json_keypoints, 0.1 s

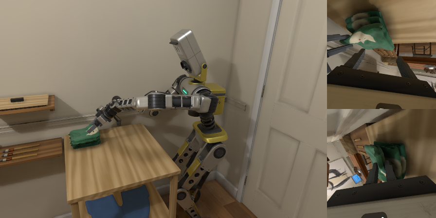R 675 -99 873, 73 20 -66, -64 -15 -75, 19. L 671 24 913, 69 -23 -69, 32 95 0, 88. Base. Camera 523 1240 1488, -20 -91 -36, -98 21 2
{"right": {"points": [587.5, -123.1, 952.6, 687.2, -96.5, 888.2, 662.1, -102.3, 858.8]}, "left": {"points": [588.9, 51.5, 995.9, 688.6, 75.1, 913.3, 654.2, -26.9, 912.9]}, "base": [0.0, 0.0, 0.000]}

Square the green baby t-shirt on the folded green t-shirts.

{"right": {"points": [581.5, -122.5, 959.9, 680.3, -98.3, 893.3, 654.6, -104.4, 864.4]}, "left": {"points": [588.9, 51.4, 995.6, 688.5, 75.1, 913.1, 654.1, -26.9, 912.6]}, "base": [0.0, 0.1, 0.000]}
